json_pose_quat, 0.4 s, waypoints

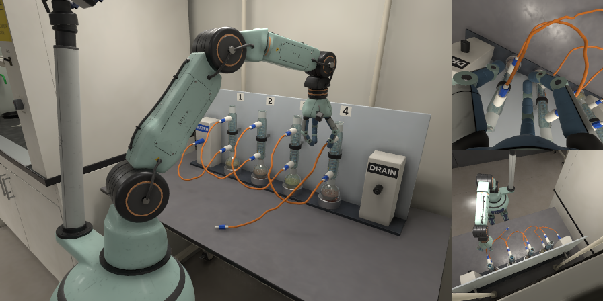R 543 -179 306, 8 0 -100, 3 100 0, 31, tips 0 -51 147, 9 5 146, -8 5 147. Base. Camera -368 -545 629, 72 59 -35, 63 -77 -1
{"arm": {"position": [0.543, -0.179, 0.306], "rotation": [0.042, 0.016, 0.999, -0.001], "gripper": 0.031, "thumb": [0.000, -0.051, 0.147], "index": [0.009, 0.005, 0.146], "middle": [-0.008, 0.005, 0.147]}, "base": [0.000, 0.000, 0.000]}

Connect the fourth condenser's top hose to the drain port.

{"arm": {"position": [0.475, -0.154, 0.290], "rotation": [0.044, 0.263, 0.964, -0.013], "thumb": [0.000, -0.051, 0.146]}}
